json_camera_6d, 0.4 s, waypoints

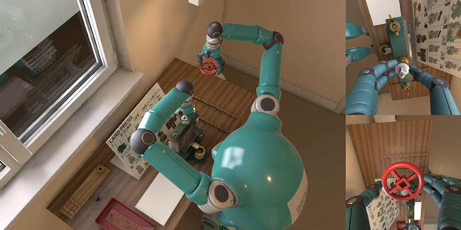R 183 -237 1504, 2 55 84, 84 44 -31, 85, tips 0 -52 145, 12 50 147, -12 49 147. L 53 12 1436, 2 50 87, -71 -60 36, 20, tips 0 18 145, 12 -20 146, -12 -18 146. Base. Camera 1511, -1 -55 -84
{"right": {"position": [0.183, -0.237, 1.504], "rotation": [0.538, -0.712, 0.452, 0.843, 0.442, -0.307], "gripper": 0.085, "thumb": [0.000, -0.052, 0.145], "index": [0.012, 0.050, 0.147], "middle": [-0.012, 0.049, 0.147]}, "left": {"position": [0.053, 0.012, 1.436], "rotation": [-0.703, 0.623, -0.343, -0.711, -0.604, 0.361], "gripper": 0.020, "thumb": [0.000, 0.018, 0.145], "index": [0.012, -0.020, 0.146], "middle": [-0.012, -0.018, 0.146]}, "base": [0.000, 0.000, 0.000]}

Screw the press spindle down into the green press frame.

{"right": {"position": [0.182, -0.237, 1.503], "rotation": [0.538, -0.712, 0.451, 0.843, 0.442, -0.307], "gripper": 0.070, "thumb": [0.000, -0.022, 0.142], "index": [0.012, 0.025, 0.145], "middle": [-0.012, 0.026, 0.145]}, "left": {"position": [0.048, 0.014, 1.435], "rotation": [-0.994, -0.057, 0.094, 0.097, -0.856, 0.508], "gripper": 0.005, "thumb": [0.000, -0.006, 0.133], "index": [0.012, 0.000, 0.138], "middle": [-0.012, 0.001, 0.138]}, "base": [0.000, 0.000, 0.000]}
